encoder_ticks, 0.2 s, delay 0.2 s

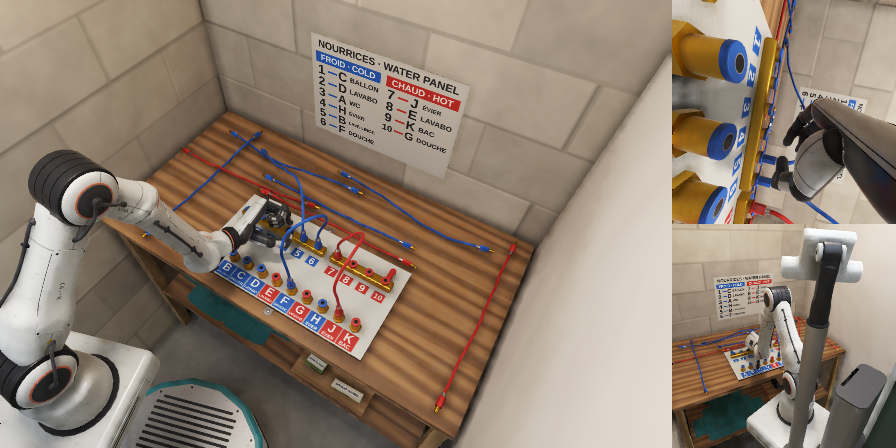R joints 20 36 128 30 -67 -54, 631 -303 91, 31 -84 -45, 95 29 10, 10, tips 23 44 155, 25 89 157, 9 62 97, -14 59 86, -31 56 78. Torso joints 589. Base. Camera -62 -603 1124, 58 14 -80, 24 -97 0
2280,2460,3503,2395,1288,1437,10,23,44,155,25,89,157,9,62,97,-14,59,86,-31,56,78,589,0,0,2048

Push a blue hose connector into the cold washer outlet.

2141,2430,3394,2694,1503,1367,9,24,44,155,25,88,157,9,62,105,-14,56,93,-31,56,80,588,0,0,2048
